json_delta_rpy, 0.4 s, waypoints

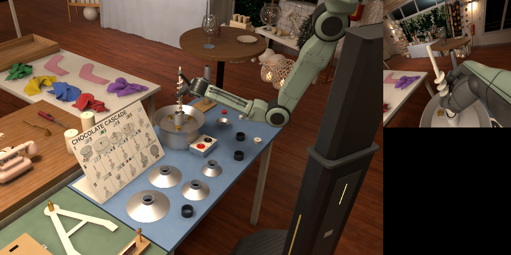R 600 313 276, 65 34 -68, 48 -88 1, 22, tips 20 34 148, 31 75 150, 8 74 150, -13 52 68. Base. Camera -770 996 1113, 73 -40 -56, -46 -89 3

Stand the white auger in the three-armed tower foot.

{"arm": {"position": {"x": 0.0, "y": 0.0, "z": -6.0}, "rotation": {"roll": 0.0, "pitch": 0.0, "yaw": 0.9}, "grip": 0.06, "thumb": {"thumb_x": 0.0, "thumb_y": 11.0, "thumb_z": -3.0}, "index": {"index_x": -1.0, "index_y": -5.0, "index_z": -2.0}, "middle": {"middle_x": 0.0, "middle_y": -6.0, "middle_z": -3.0}, "ring": {"ring_x": 0.0, "ring_y": 0.1, "ring_z": 0.0}}, "base": {"forward": -0.5, "left": 0.0, "turn_left": 0.0}}
